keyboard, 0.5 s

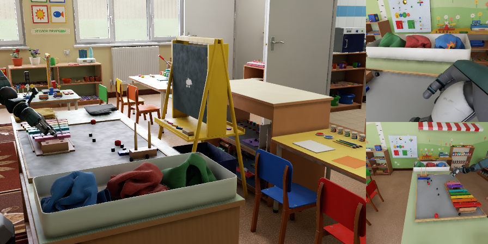R -502 423 1496, 67 70 23, 34 -2 -94, 23, tips 15 21 124, 15 74 126, 7 43 74. Base. Camera 534, 0 25 97, 100 0 0

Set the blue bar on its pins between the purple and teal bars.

> d6 f1 w8 B 89 0 0.0
